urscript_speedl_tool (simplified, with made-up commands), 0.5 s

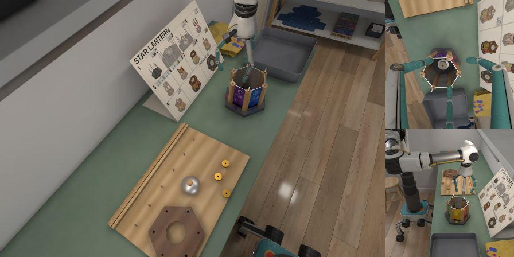R 117 522 562, 0 100 0, -32 0 95, 98, tips 0 -56 199, 48 28 200, -48 28 200. Base. Camera 706, -7 85 52, 100 8 0

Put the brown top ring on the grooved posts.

speedl(in_tool([0.104, -0.119, 0.000, 0.00, 0.00, 0.10]), a=5)
rq_move(22)
set_thumb([0.000, -0.053, 0.000])
set_index([0.046, 0.026, -0.001])
set_middle([-0.045, 0.027, -0.001])
set_base([0.000, 0.000, 0.000])
